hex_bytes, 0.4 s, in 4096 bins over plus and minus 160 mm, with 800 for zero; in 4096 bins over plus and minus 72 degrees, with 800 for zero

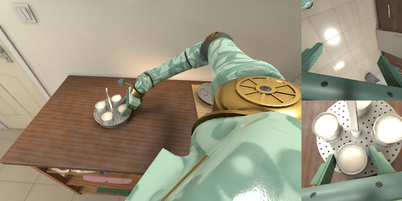R -141 540 470, -60 79 -7, -12 0 99, 66. L -373 283 -64, -13 86 -50, -56 -48 -68, 110. Base. Head -53 46. Camera 611, 0 72 70, 100 0 0

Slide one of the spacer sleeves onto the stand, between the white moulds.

73A7F9703800800800668800800800800800800000800800800800800
